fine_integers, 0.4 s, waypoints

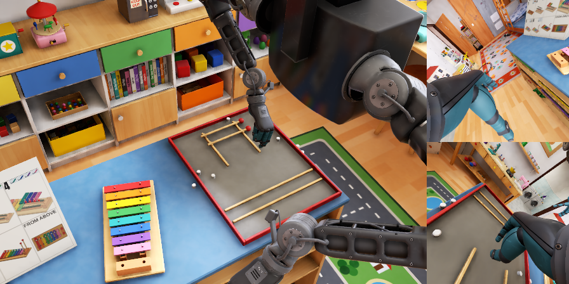R 22 -200 80, 24 -1 -97, 4 100 0, 11, tips 15 28 124, 15 66 126, 6 43 75, -10 40 66. L 429 319 239, 0 0 -100, -100 0 0, 96, tips 15 12 123, 21 -106 124, 4 -106 125, -13 -107 122. Camera 716 664 1171, -36 -61 -71, -86 50 1
2165,-20019,7958,654,28996,-26,1111,1521,2845,12439,1501,6566,12551,623,4346,7459,-1008,4030,6589,42892,31850,23891,22211,-22199,-5,9600,1506,1197,12309,2109,-10565,12424,396,-10618,12530,-1255,-10689,12154

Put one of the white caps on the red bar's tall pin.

-7985,-22905,5862,-76,28392,364,1096,1510,2850,12442,1485,6559,12550,615,4365,7473,-1010,4050,6512,42895,31852,23890,22216,-22208,-21,9600,1505,1196,12310,2111,-10563,12424,395,-10617,12530,-1256,-10689,12155
